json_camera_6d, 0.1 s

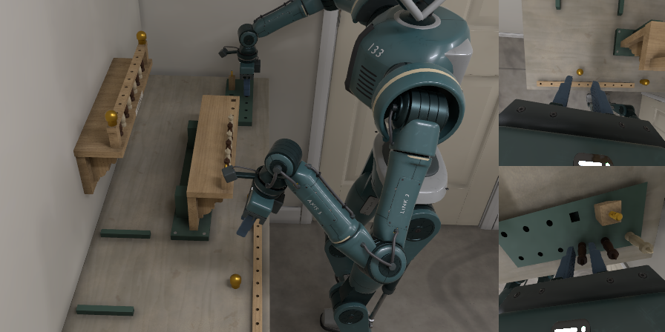R -9 -269 1950, -1 76 64, 2 -64 76, 26. L -10 125 1203, -36 67 65, 20 -62 76, 36. Base. Camera 1094, 2 -77 -64
{"right": {"position": [-0.009, -0.269, 1.950], "rotation": [-1.000, -0.027, 0.009, 0.024, -0.644, 0.765], "gripper": 0.026}, "left": {"position": [-0.010, 0.125, 1.203], "rotation": [-0.911, -0.402, -0.094, 0.197, -0.624, 0.756], "gripper": 0.036}, "base": [0.000, 0.000, 0.000]}

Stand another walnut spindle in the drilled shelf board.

{"right": {"position": [-0.009, -0.269, 1.950], "rotation": [-1.000, -0.027, 0.009, 0.024, -0.644, 0.765], "gripper": 0.000}, "left": {"position": [-0.010, 0.125, 1.203], "rotation": [-0.911, -0.402, -0.094, 0.197, -0.624, 0.756], "gripper": 0.036}, "base": [0.000, 0.000, 0.000]}
